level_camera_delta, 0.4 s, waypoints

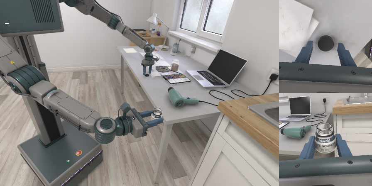R 91 381 452, 88 5 47, 47 0 -88, 43. L 96 501 1170, 0 100 0, -76 0 -65, 54. Camera 528, 3 52 85, 100 -6 0

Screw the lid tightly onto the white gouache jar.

R500500500500500500490 L500512500500500500500
